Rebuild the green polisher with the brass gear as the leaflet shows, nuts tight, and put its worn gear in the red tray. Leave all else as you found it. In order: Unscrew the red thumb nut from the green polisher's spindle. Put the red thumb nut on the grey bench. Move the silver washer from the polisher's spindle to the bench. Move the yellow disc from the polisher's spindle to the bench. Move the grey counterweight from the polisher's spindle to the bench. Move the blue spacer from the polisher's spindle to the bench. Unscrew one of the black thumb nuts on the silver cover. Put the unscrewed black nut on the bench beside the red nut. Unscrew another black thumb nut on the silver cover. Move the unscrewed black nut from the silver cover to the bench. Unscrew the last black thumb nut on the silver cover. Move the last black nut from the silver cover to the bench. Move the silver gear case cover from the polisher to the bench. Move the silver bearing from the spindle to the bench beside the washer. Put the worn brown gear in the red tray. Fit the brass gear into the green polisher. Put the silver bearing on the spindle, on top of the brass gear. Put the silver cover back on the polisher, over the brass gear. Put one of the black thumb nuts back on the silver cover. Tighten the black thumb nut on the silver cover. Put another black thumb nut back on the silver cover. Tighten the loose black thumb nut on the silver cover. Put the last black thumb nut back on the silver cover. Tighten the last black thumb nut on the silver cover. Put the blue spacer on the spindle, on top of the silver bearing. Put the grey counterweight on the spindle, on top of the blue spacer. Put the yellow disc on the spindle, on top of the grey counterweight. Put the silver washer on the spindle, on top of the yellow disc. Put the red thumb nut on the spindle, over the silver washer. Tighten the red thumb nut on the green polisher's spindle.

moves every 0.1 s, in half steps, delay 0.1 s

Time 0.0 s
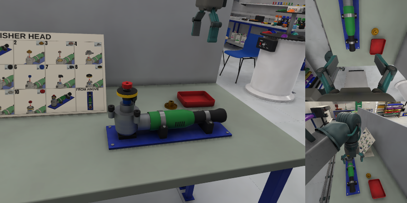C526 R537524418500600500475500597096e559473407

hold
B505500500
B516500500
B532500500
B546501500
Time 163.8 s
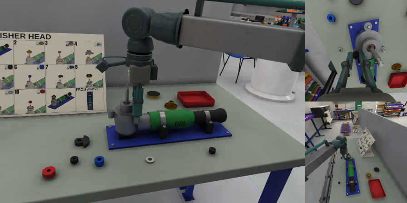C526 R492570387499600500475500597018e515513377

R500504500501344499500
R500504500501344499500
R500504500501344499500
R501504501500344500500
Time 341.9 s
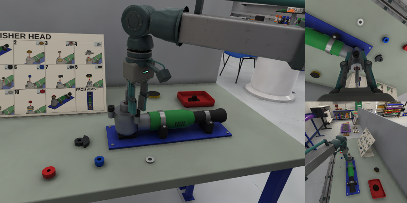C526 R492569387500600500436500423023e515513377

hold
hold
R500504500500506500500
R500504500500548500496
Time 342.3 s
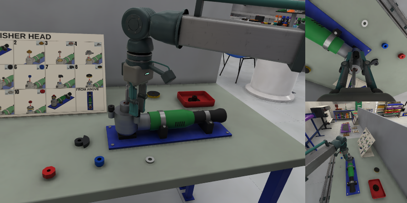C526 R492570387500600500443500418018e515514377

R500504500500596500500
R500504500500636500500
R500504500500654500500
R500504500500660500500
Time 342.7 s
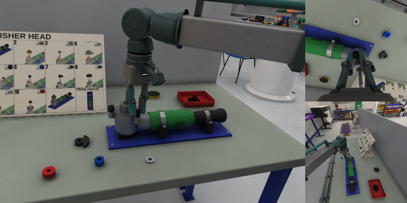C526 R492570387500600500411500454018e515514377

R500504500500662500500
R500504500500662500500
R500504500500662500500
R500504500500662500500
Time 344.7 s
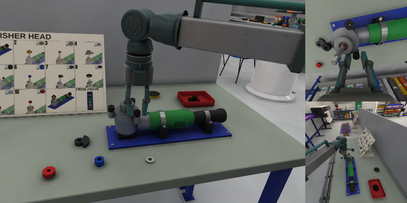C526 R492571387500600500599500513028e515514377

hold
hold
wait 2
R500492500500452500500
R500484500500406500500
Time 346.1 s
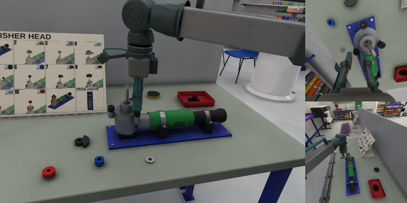C526 R492565387500600500489500599023e515509377

R500500500500340500500
R500500500501340499500
R500500500501340499500
R500500500500340500500
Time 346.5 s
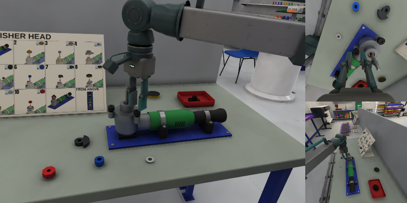C526 R492565387500600500417500555023e515509377

R500500500500340500500
R500502500500340500500
R500516500500340500500
R500530500500344500500
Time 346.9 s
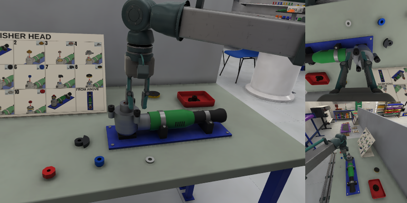C526 R492565387500600500404500471023e515509377

R500534500500376500500
R500526500500416500492
R500516500500456500500
hold
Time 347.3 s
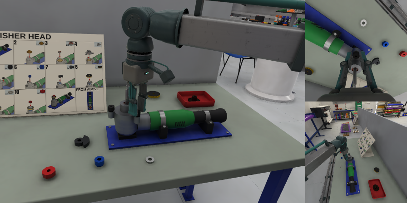C526 R492570387500600500441500419019e515513377

hold
R500504500500508500500
R500504500500550500496
R500504500500598500500
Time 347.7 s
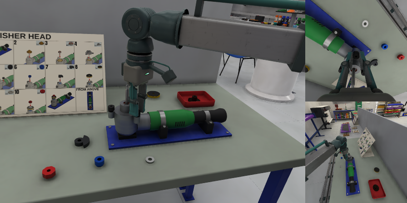C526 R492570387500600500444500417018e515514377

R500504500500636500500
R500504500500654500500
R500504500500662500500
R500504500500664500500
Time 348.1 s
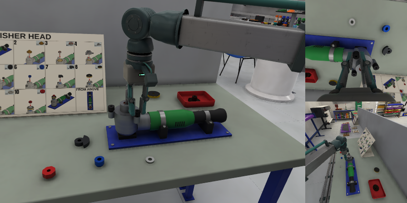C526 R492570387500600500402500483018e515514377

R500504500500664500500
R500504500500664500500
R500504500500664500500
R500504500500666500500
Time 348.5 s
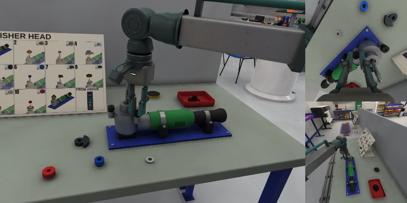C526 R492570387500600500417500556018e515514377

R500504500500666500500
R500504500500666500500
R500504500500664500500
R500504500499666501500
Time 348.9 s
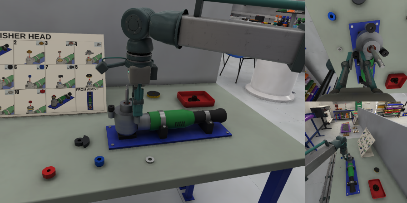C526 R492570387500600501492499600018e515514377

R500504500499664501500
R501504499499664501500
R501504499500664500500
R501504499500658500500
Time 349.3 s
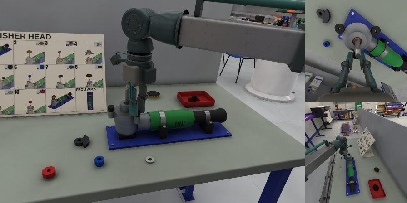C526 R492570387500600500572500570018e515514377

R501504499500620500500
R501504499500576500510
R500504500500538500505
hold
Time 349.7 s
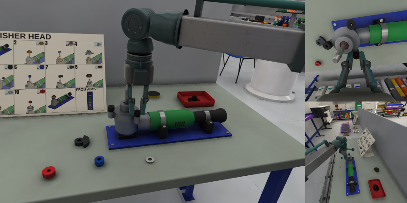C526 R492570387500600500599500515019e515514377

hold
hold
hold
R500492500500452500500
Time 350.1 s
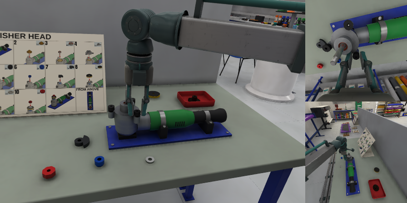C526 R492570387500600500599500510023e515514377

R500484500500402500500
R501478499500362500500
R501476499500348500500
R500478500500344500500
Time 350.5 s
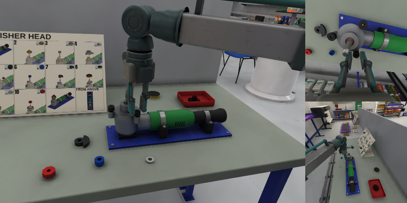C526 R492568387500600500583500556023e515512377

R500482500500344500500
R500488500500350500500
R500494500501356499500
R500498500501362499500
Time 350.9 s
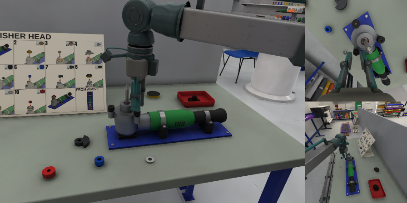C526 R492565387500600500513500599023e515510377

R500498500501366499500
R500500500500366500500
R500500500500368500500
R500500500500368500500
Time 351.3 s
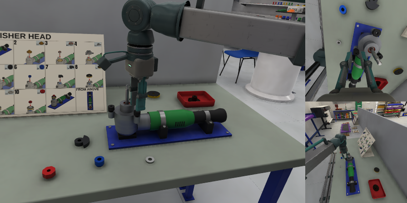C526 R492565387500600500442500582023e515509377

R500500500500368500500
R500500500500368500500
R500502500500372500500
R500516500500400500500
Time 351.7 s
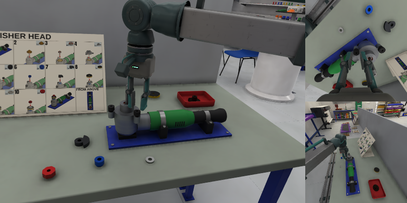C526 R492565387500600500403500523023e515509377

R500530500500432500500
R500534500500462500500
R500526500500478500500
R500516500500488500500
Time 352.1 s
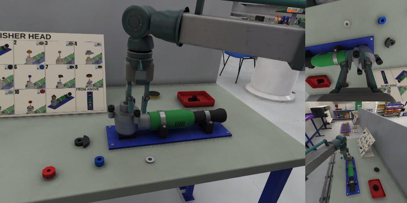C526 R492569387500600500401500485023e515512377

R500506500500494500477
hold
hold
R500500500
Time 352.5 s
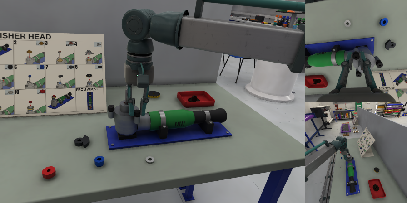C526 R492570387500600500402500481018e515514377

hold
hold
R500500500501508499500
R500500500500542500500
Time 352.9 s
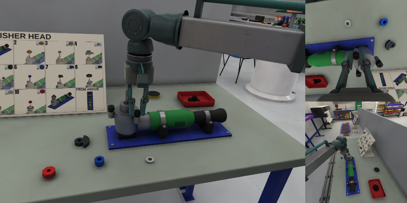C526 R492570387500600500402500481017e515514377

R500500500500584500500
R500500500500618500500
R500500500500634500500
R500500500500638500500
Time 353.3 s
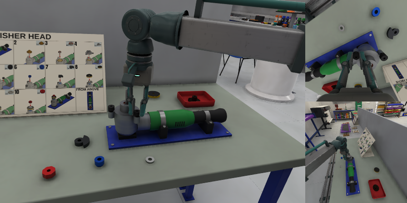C526 R492570387500600500406500534017e515514377

R500500500500640500500
R500500500500640500500
R500500500500640500500
R500500500500640500500
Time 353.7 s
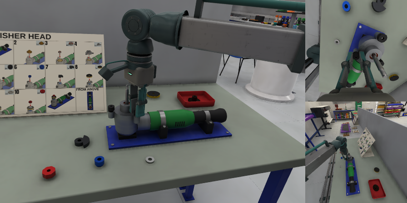C526 R492570387500600500447500585017e515514377

R500500500500640500500
R500500500500642500500
R500500500500642500500
R501500499500642500500
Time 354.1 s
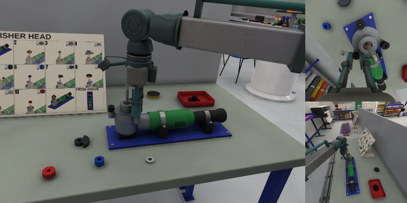C526 R492571387500600500521500598017e515514377

R501500499500638500500
R501500499500630500500
R501500499500616500500
R500500500500594500500
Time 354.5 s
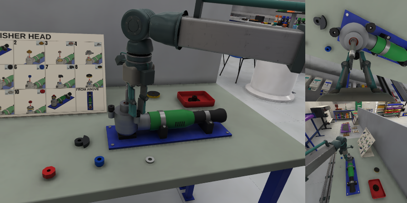C526 R492571387500600500581500558017e515514377

R500500500500572500500
R500500500500548500500
hold
hold
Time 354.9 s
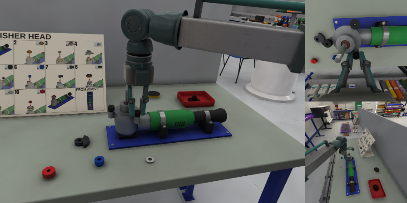C526 R492571387500600500597500525018e515514377

hold
hold
hold
R500500500500502500510
R500500500500502500505
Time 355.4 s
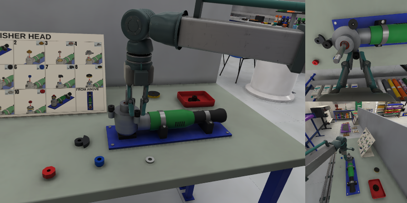C526 R492571387500600500597500522018e515514377

hold
hold
hold
hold
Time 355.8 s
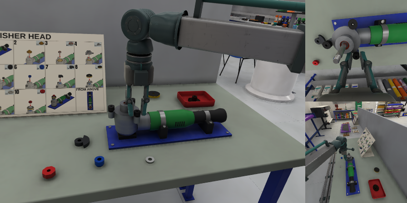C526 R492571387500600500598500522023e515514377

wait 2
R500478500
R497458497
R485440481500492500500
R468438461500482500500
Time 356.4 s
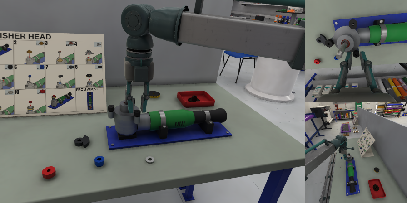C526 R492567387500600500598500522023e515512377

R445458437500468500500
R426486418500458500500
R418522409500454500500
R420548411500454500513
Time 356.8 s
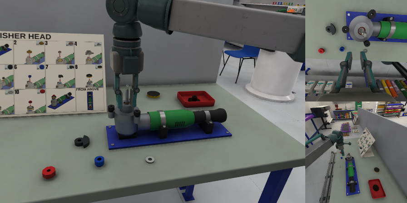C526 R481561375500600500591500541023e505506367

R432576421500460500500
R445594434499466501500
R461604454499476501500
R474604470
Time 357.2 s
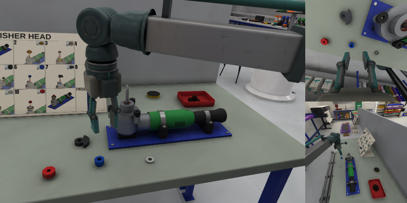C526 R472572365500600500582500557036e497514359

R486586486500492500500
R493564493
R497538497
hold
